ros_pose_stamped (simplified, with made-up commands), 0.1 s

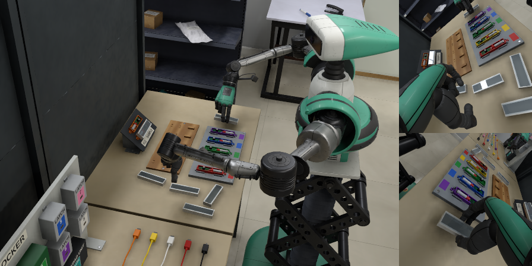R 412 -221 873, 1 4 -100, 4 100 4, 26, tips 15 26 124, 24 67 126, 7 67 125, -10 40 57, -21 40 52. L 491 311 959, 0 0 -100, -17 98 0, 25, tips 16 -19 106, 16 -74 108, 7 -44 74, -10 -40 66, -21 -39 59. Base. Camera 194 1429 1946, 16 -80 -57, -97 -24 6
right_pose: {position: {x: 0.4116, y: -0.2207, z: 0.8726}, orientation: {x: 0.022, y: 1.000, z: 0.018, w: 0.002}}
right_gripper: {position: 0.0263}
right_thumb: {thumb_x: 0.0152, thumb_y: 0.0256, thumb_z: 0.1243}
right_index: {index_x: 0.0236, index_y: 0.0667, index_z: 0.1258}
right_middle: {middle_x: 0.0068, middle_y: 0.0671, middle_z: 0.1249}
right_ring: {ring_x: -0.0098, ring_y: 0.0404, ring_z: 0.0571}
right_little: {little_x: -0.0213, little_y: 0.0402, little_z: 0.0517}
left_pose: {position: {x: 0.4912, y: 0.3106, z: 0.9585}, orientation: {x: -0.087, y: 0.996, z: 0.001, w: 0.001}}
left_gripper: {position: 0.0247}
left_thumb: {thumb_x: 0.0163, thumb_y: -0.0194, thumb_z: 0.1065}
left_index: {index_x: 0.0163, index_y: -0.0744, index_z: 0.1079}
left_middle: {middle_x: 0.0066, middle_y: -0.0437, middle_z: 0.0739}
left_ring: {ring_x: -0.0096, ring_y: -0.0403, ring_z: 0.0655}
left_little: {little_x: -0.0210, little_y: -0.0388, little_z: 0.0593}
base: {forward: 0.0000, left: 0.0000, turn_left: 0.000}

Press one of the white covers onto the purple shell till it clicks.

right_pose: {position: {x: 0.4105, y: -0.1846, z: 0.8863}, orientation: {x: 0.013, y: 1.000, z: 0.018, w: 0.002}}
right_gripper: {position: 0.0115}
right_thumb: {thumb_x: 0.0168, thumb_y: 0.0376, thumb_z: 0.1213}
right_index: {index_x: 0.0228, index_y: 0.0600, index_z: 0.1234}
right_middle: {middle_x: 0.0061, middle_y: 0.0624, middle_z: 0.1234}
right_ring: {ring_x: -0.0099, ring_y: 0.0407, ring_z: 0.0566}
right_little: {little_x: -0.0209, little_y: 0.0404, little_z: 0.0512}
left_pose: {position: {x: 0.4912, y: 0.3110, z: 0.9585}, orientation: {x: -0.088, y: 0.996, z: 0.001, w: 0.001}}
left_gripper: {position: 0.0252}
left_thumb: {thumb_x: 0.0164, thumb_y: -0.0188, thumb_z: 0.1068}
left_index: {index_x: 0.0159, index_y: -0.0745, index_z: 0.1078}
left_middle: {middle_x: 0.0066, middle_y: -0.0437, middle_z: 0.0740}
left_ring: {ring_x: -0.0097, ring_y: -0.0405, ring_z: 0.0656}
left_little: {little_x: -0.0207, little_y: -0.0388, little_z: 0.0593}
base: {forward: -0.0001, left: -0.0002, turn_left: 0.000}
